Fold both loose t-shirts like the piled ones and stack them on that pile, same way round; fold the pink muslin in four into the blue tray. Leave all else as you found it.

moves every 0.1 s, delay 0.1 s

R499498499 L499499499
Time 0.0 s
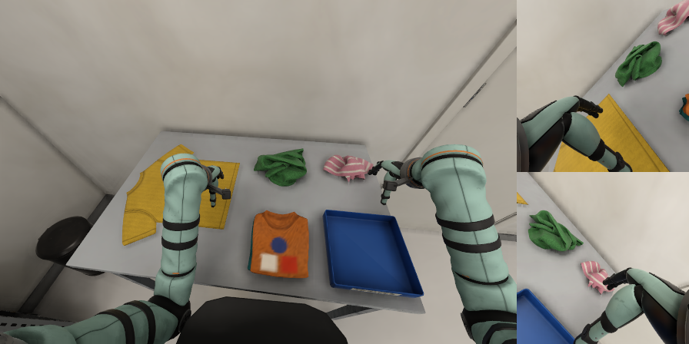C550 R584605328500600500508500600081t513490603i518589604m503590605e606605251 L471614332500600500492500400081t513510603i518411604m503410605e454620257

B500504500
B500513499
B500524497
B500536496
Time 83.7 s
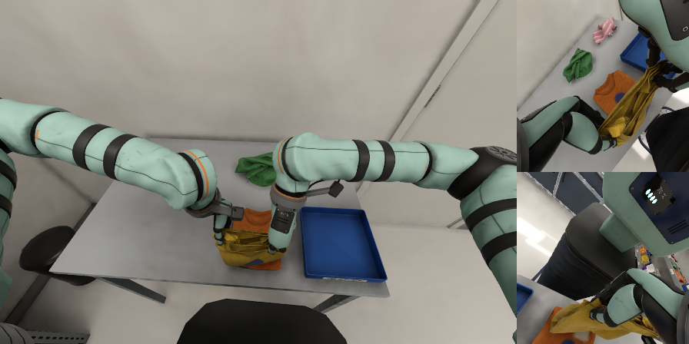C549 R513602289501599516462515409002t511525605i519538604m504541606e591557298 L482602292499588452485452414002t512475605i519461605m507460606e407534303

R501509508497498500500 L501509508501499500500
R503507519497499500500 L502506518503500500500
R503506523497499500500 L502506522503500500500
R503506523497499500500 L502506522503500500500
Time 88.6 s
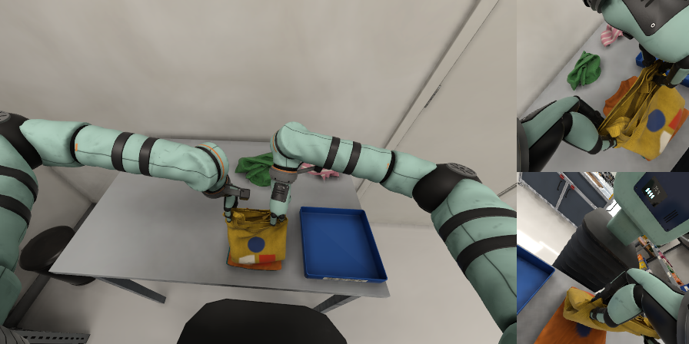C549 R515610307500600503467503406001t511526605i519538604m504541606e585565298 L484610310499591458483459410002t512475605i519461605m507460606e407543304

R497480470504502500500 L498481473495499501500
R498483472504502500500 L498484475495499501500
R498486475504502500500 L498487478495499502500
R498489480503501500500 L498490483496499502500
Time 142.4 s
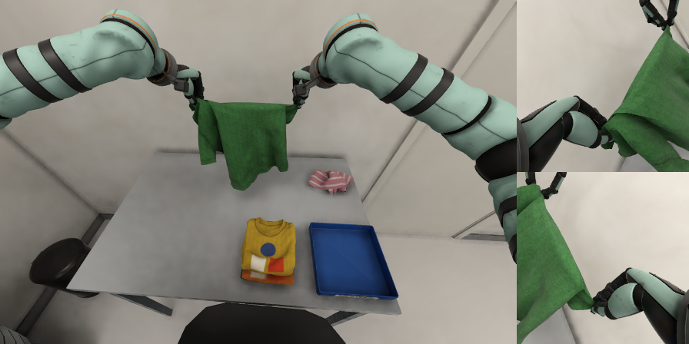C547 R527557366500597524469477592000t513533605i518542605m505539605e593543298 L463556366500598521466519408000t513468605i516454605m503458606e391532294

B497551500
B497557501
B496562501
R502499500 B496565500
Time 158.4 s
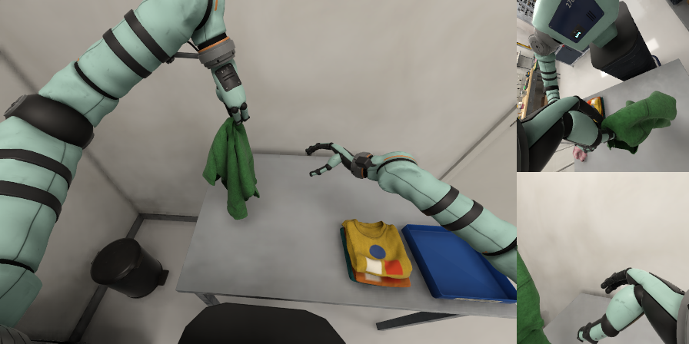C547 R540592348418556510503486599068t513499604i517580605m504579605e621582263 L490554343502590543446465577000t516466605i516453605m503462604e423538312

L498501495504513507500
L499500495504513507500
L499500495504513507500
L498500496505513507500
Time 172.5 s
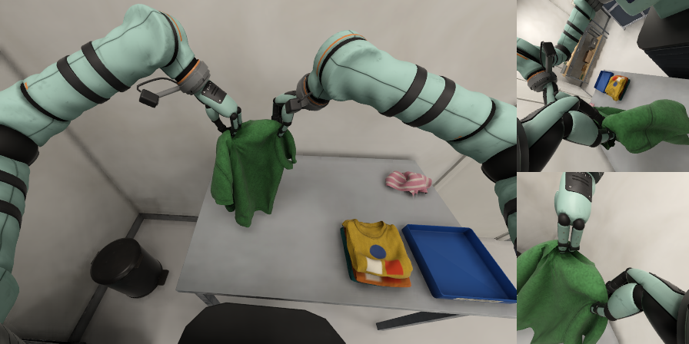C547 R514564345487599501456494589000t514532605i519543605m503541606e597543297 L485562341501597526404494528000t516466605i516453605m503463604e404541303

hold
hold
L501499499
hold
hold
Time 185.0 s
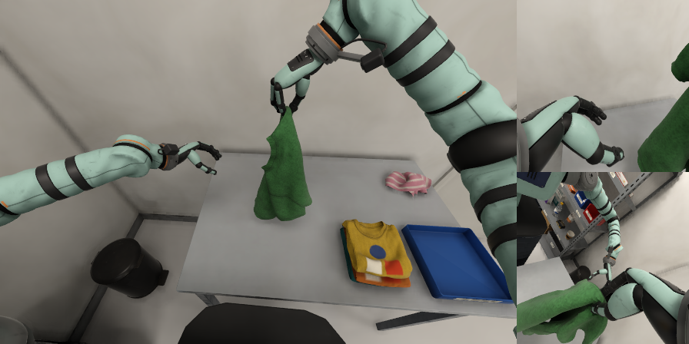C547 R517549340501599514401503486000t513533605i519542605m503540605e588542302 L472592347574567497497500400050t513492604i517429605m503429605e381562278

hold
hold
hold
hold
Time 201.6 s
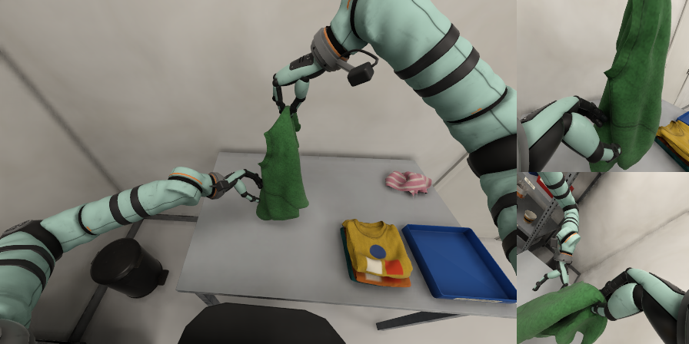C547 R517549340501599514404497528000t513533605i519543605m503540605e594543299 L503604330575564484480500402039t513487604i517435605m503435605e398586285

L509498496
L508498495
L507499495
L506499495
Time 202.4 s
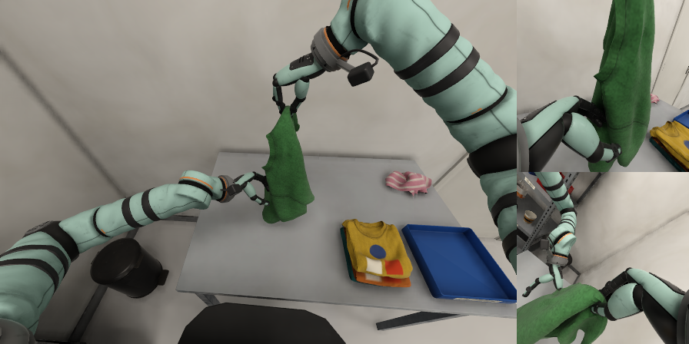C547 R517549340501599514404497528000t513533605i519543605m503540605e594543299 L509604328575564484480500402039t513487604i517435605m503435605e402590286

hold
hold
hold
hold
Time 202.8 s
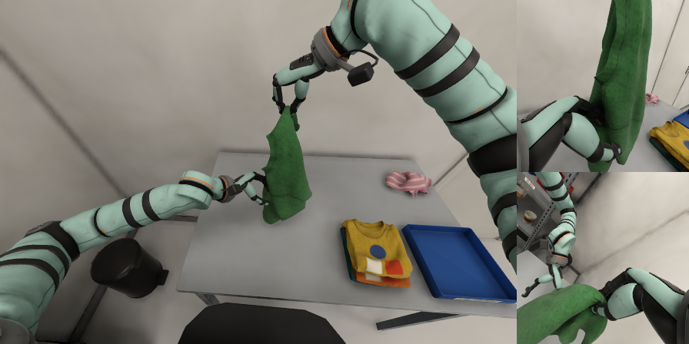C547 R517549340501599514404497528000t513533605i519543605m503540605e594543299 L509604328575564484480500402039t513487604i517435605m503435605e402590286

hold
hold
hold
hold
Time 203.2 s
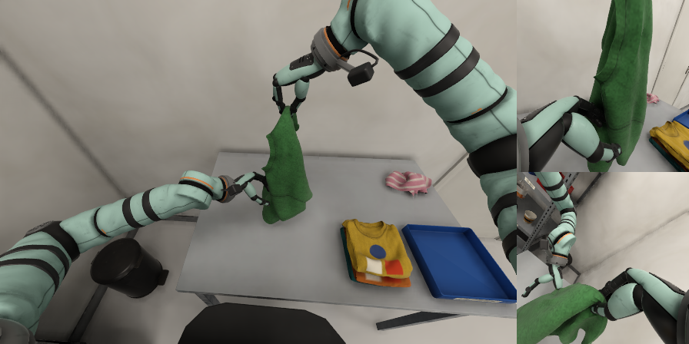C547 R517549340501599514404497528000t513533605i519543605m503540605e594543299 L509604328575564484480500402039t513487604i517435605m503435605e402590286

hold
hold
hold
hold
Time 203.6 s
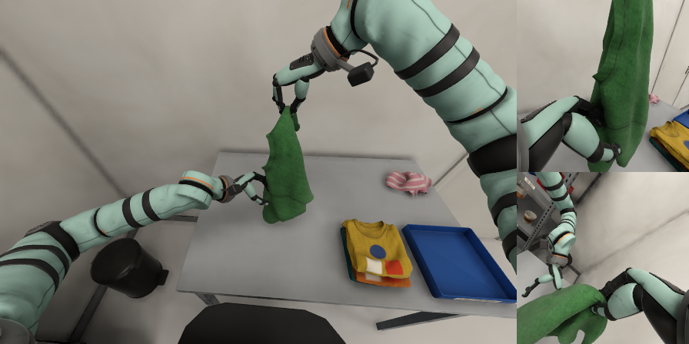C547 R517549340501599514404497528000t513533605i519543605m503540605e594543299 L509604328575564484480500402039t513487604i517435605m503435605e402590286

hold
hold
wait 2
R501498499500502500500 L501499498500498500500
R501498499500504500500 L502499497500495500500
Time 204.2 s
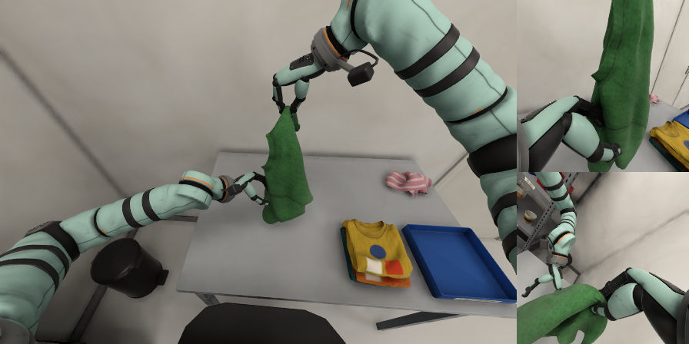C547 R517549340501599514404497528000t513533605i519543605m503540605e594543299 L509604328575564484480500402039t513487604i517435605m503435605e402590286

R500499498501505501500 L503499497500492500500
R500499498501507501500 L503499497500490500500
R500498498500508501500 L504498496501489500500
R500498499500508501500 L505499496501487501500e516516495
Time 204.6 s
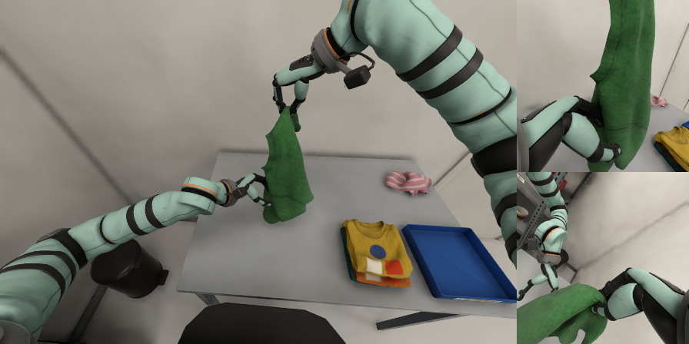C547 R517549340501599514407496536000t513533605i519543605m503540605e595542298 L510604327576564492491499400039t513487604i517435605m503435605e406595284

R500498498500508501500 L505499496500487500500e518516495
R501498498500509502500 L505498497500487500500
R500499499500508502500 L504498497500488500500
R500499499500506501500 L504499497500490500500
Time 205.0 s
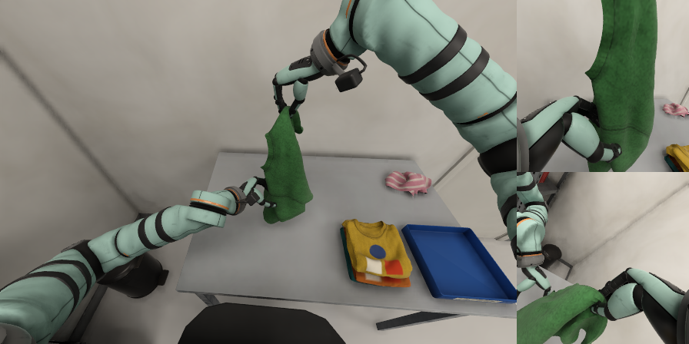C547 R517549340501599514412494548000t513533605i519543605m503540605e596541298 L512604327576564508510500401039t513487604i517435605m503435605e413603282

R500498499500505500500 L503499497500493500500
R500498499500504500500 L501499497500495500500
hold
hold
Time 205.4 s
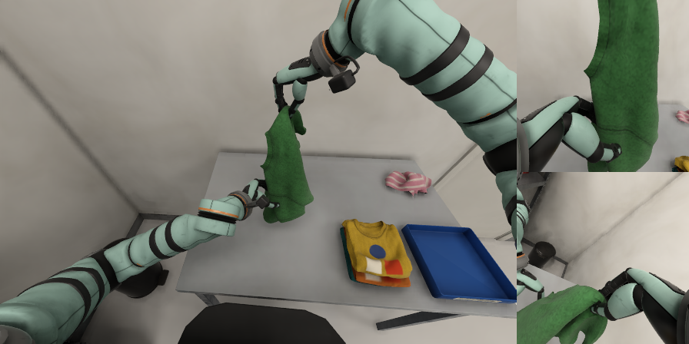C547 R517549340501599514417493555000t513533605i519543605m503540605e597540297 L513604326575564517522499402039t513487604i517435605m503435605e419608279

hold
hold
hold
R499499498 L501498499
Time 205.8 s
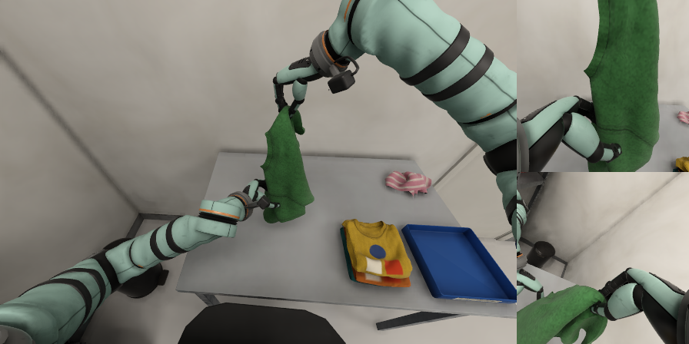C547 R517549340501599514417493555000t513533605i519543605m503540605e597540297 L513605326575564517522499403039t513487604i517435605m503435605e420608279

hold
hold
hold
hold
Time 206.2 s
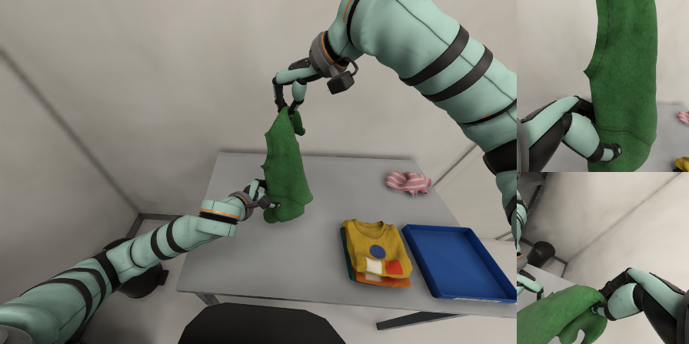C547 R517549340501599514417493555000t513533605i519543605m503540605e597540297 L513604326575564517522499403039t513487604i517435605m503435605e420608279

hold
hold
hold
hold
hold
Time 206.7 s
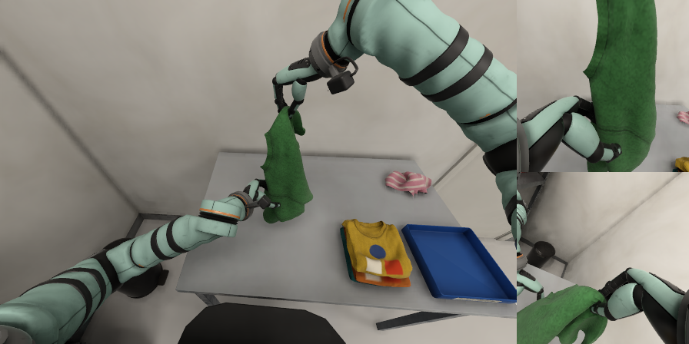C547 R517549340501599514417493555000t513533605i519543605m503540605e597540297 L513604326575564517522499403039t513487604i517435605m503435605e420608279

hold
hold
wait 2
L500499500t500496500i500504500m500504500
L500499501t500495500m500505500
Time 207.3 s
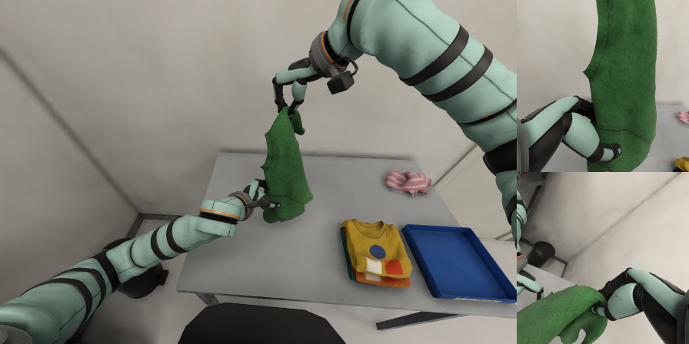C547 R517549340501599514417493555000t513533605i519543605m503540605e597540297 L513604326575564517522499403039t513487604i517435605m503435605e420608279

L500499502i500504500m500505500
L500499502t500496500i500504500m500505500
L500498502t500497500i500504500m500505500
L500498502t500497500i500504500m500505500
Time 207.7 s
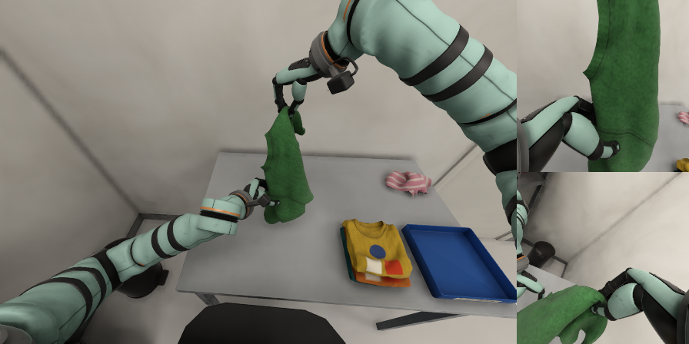C547 R517549340501599514417493555000t513533605i519543605m503540605e597540297 L513605328575564517522499403029t513482604i517440605m504441605e420607280

L501499502t500497500i500504500m500505500
L501499502t500497500i500504500m500505500
L500498501t500497500i500504500m500505500
L500498501t500496500i500504500m500505500
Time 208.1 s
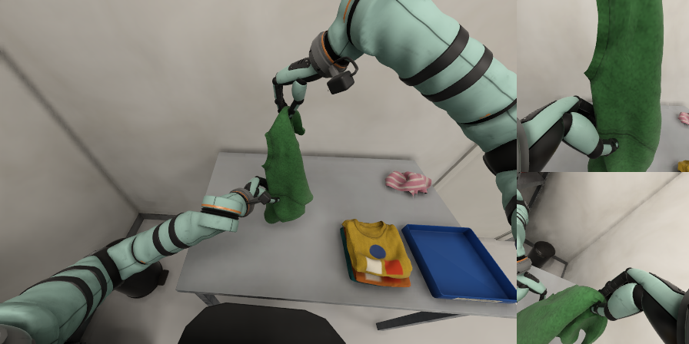C547 R517549340501599514417493555000t513533605i519543605m503540605e597540297 L513605329575564517522499403020t513479604i517445605m504447605e420607280

L500499502i500504500m500505500
L500499502t499496500i500505500m500505500
L500498501t499496500i500505500m500505500
Lt500496500i500505500m500505500
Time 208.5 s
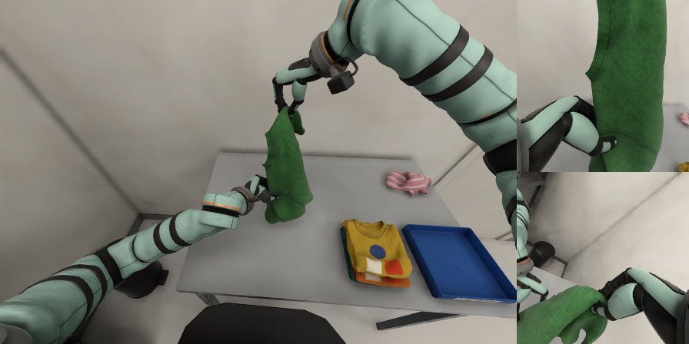C547 R517549340501599514417493555000t513533605i519543605m503540605e597540297 L513605330575564517522499403011t513475604i517450605m504453605e420607281

Lt500496500i500505500m500506500
Lt500496500i500505500m500506500
Lt500496500i500505499
Lt500495500i500506498
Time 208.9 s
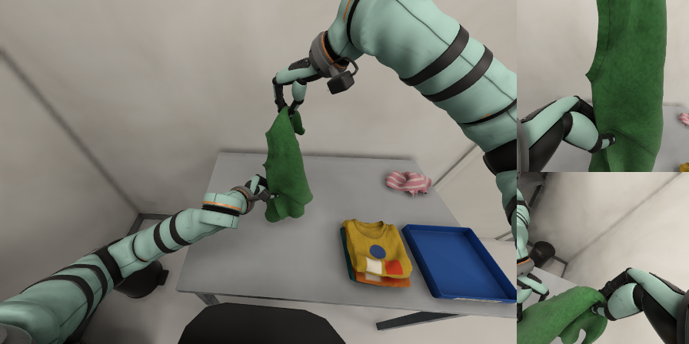C547 R517549340501599514417493555000t513533605i519543605m503540605e597540297 L513604330575564517522499403001t513471605i517455606m503459606e420607281

Lt500493500m500503499
Lt500494499i500502500m500504498
Lt501487496i499507498m501507497
Lt502481492i499512495m501509495
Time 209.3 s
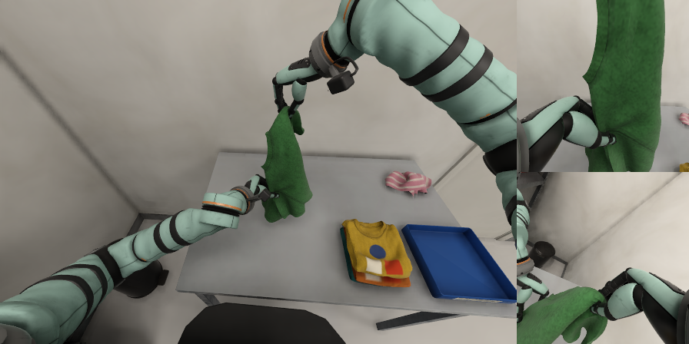C547 R517549340501599514417493555000t513533605i519543605m503540605e597540297 L513604330575564517522499403000t513471606i518457606m503459607e420607281

Lt502479492i499513495
hold
hold
hold
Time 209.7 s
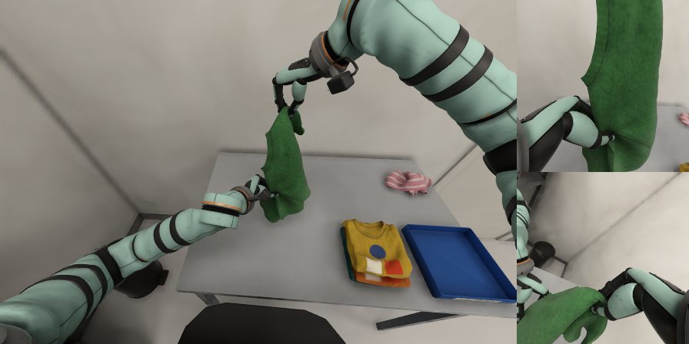C547 R517549340501599514417493555000t513533605i519543605m503540605e597540297 L513604330575564517522499403000t514468605i522460605m502462606e420607281

hold
hold
hold
hold
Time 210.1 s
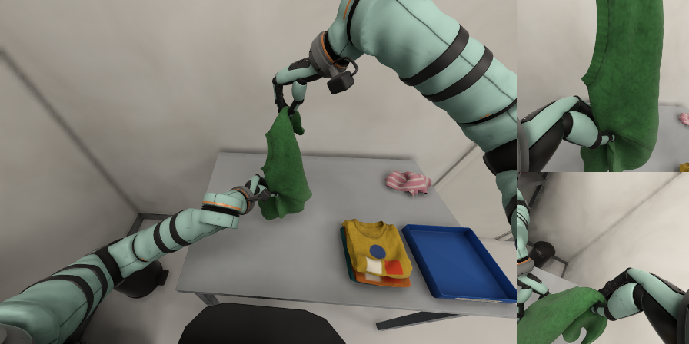C547 R517549340501599514417493555000t513533605i519543605m503540605e597540297 L513604330575564517522499403000t514468605i522460605m502462606e420607281

hold
hold
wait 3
R501498498500502500500 L494497501501501503500
R503498497500504501500 L487494503501502506500e489488508
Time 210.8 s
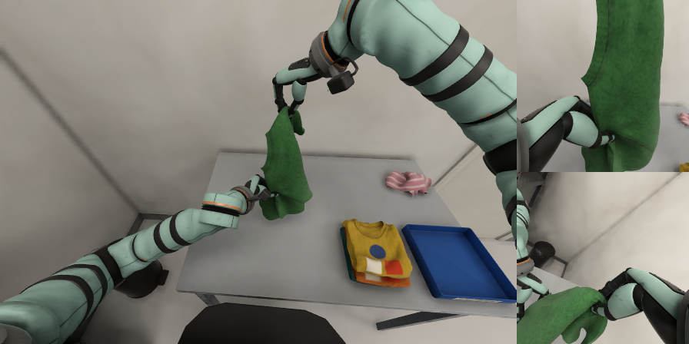C547 R517549340501599514417493555000t513533605i519543605m503540605e597540297 L513604330575564517522499403000t514468605i522460605m502462606e420607281

R504499497500505501500 L481491505500503508500e483483511
R504499496500507501500 L477489506500504509500e480479512
R504500495500509501500 L474486508501505511500
R504500495500509501500 L473484509501506512500
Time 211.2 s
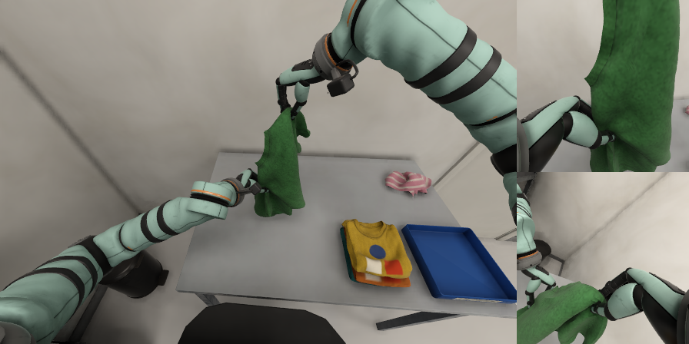C547 R518549339501599514422492562000t513533605i519543605m503540605e599539296 L505602333568572514518503402000t514468605i522460605m502462606e413600285

R504499495500509501500 L473483509501506512500
R503500495500509501500 L475482510501506512500
R502501495500509501500 L477482511501506512500
R501500495500510501500 L478482511501506512500
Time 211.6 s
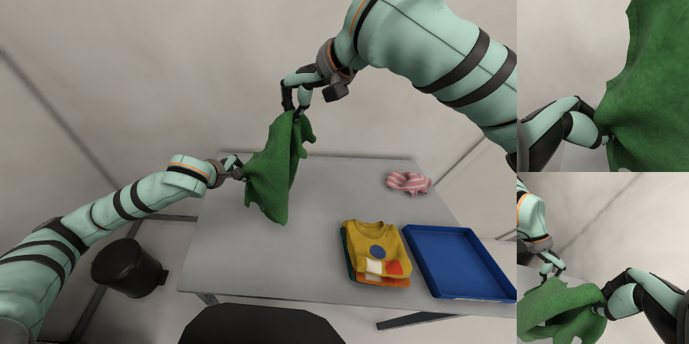C547 R520550337501599513431491572000t513533605i519543605m503540605e601537295 L493595337555583510508507401000t514468605i522460605m502462606e404588290

R500501495500510501500 L479480511501507512500
R499501494500510501500 L481480511501507512500
R499502494500510501500e499499501 L482479512502507511500
R498503494500510501500e497498502 L483477512502507511500
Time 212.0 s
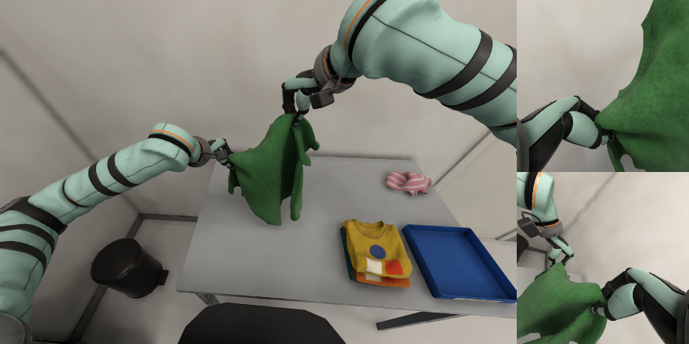C547 R520551336501599513443490582000t513533605i519543605m503540605e601534294 L483588343539592507496509400000t514468605i522460605m502462606e399575293

R496503495499510501500 L484477512502507511500
R495504495498510502500 L484476513503507511500
R494505494498510502500 L485475514504508511500
R492506493499510501500 L486474514504508511500
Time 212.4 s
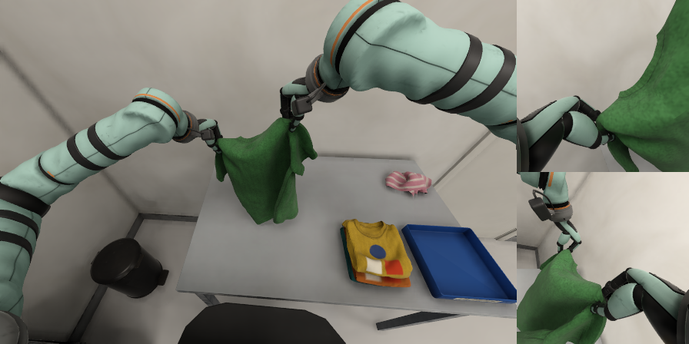C547 R519553334501599512457490590000t514533605i519543605m503540605e599532295 L475578349524597507484511402000t514467605i522460605m502462606e396564295

R491507494499510501500 L488472514504508511500
R491506494498510501500 L489472514504508510500
R492506494498510501500 L491474513504508509500
R492506495498508501500 L492477511504507508500
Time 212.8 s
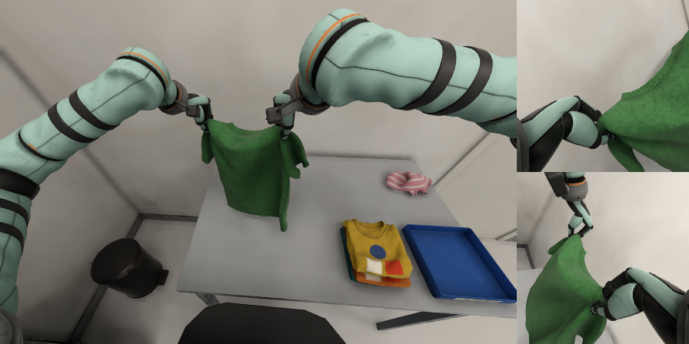C547 R515557332501600509472492596000t514533605i519543605m503540605e594528297 L469567356509599510469512406000t513467605i522460605m502462606e397555298

R494504496499506501500 L495482508503505506500
R496502496499504501500 L498487505502503504500
R498500497 L500493502
R500499498500501500500
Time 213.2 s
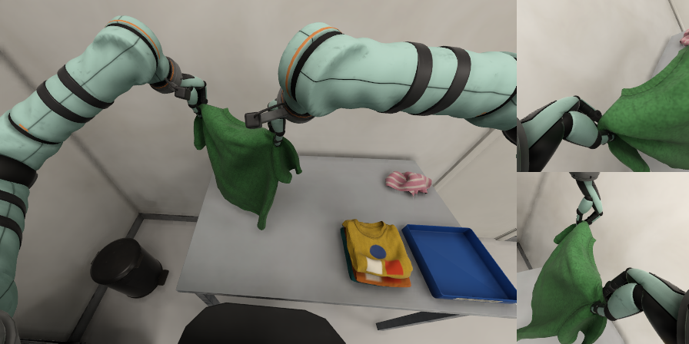C547 R512559330501600507482494598000t514533605i519543605m503540605e590525298 L466560360501599514460513409000t513467605i522460605m502462606e399551299

hold
hold
R501498499
hold
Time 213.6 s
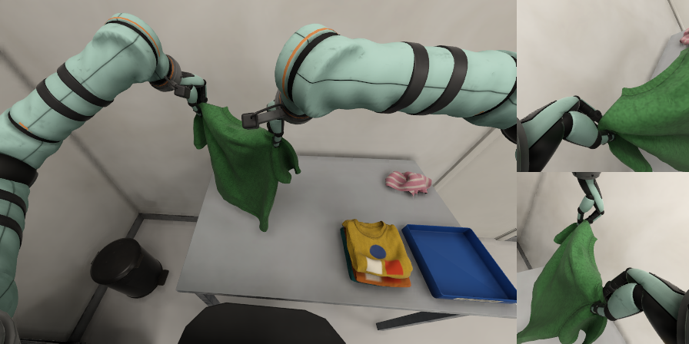C547 R511559330501600507482494598000t514533605i519543605m503540605e590525298 L466559360500599514460513409000t513467605i522460605m502462606e399551299

hold
hold
L500498498500501500500
hold
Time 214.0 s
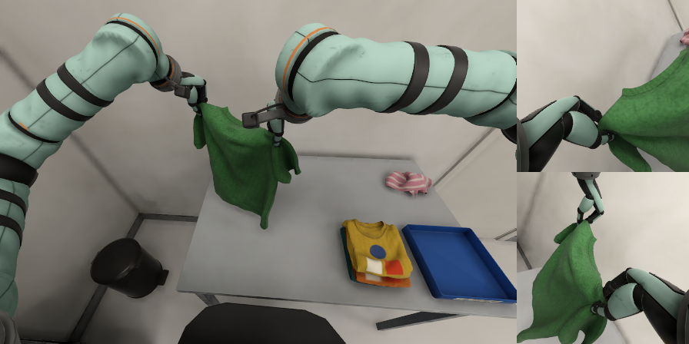C547 R511559330501600507482494598000t514533605i519543605m503540605e590525298 L466559360501599514460513409000t513467605i522460605m502462606e399551299

hold
L501498499
hold
hold
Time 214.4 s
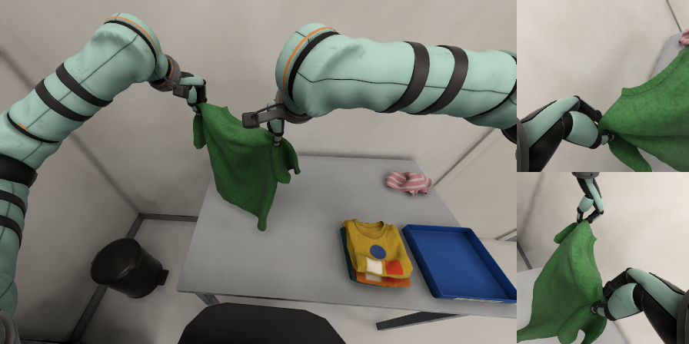C547 R511559330501600507482494598000t514533605i519543605m503540605e590525298 L466559360501599514459513410000t513467605i522460605m502462606e398551299

hold
hold
hold
hold
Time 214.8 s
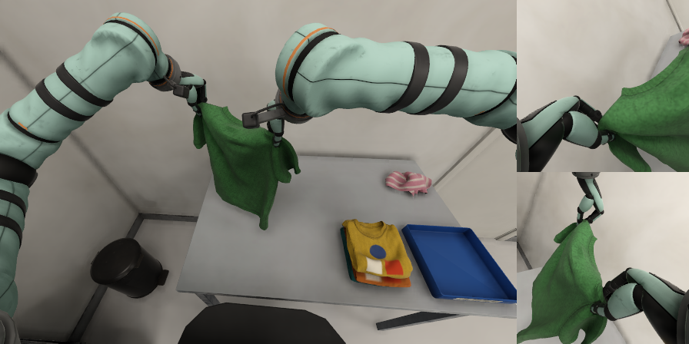C547 R511559330501600507482494598000t514533605i519543605m503540605e590525298 L466559360501599514459513410000t513467605i522460605m502462606e398551299

hold
hold
hold
hold
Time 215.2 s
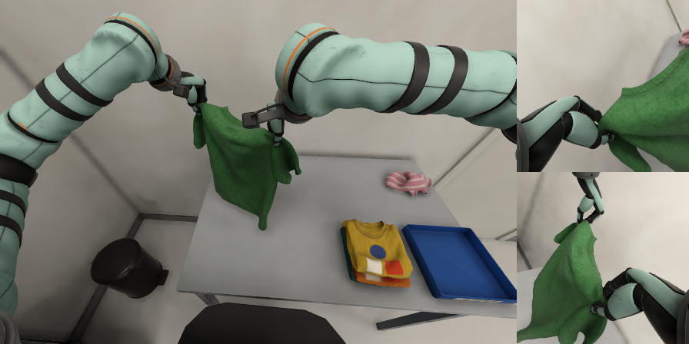C547 R511559330501600507482494598000t514533605i519543605m503540605e590525298 L466559360501599514459513410000t513467605i522460605m502462606e398551299

hold
hold
hold
hold
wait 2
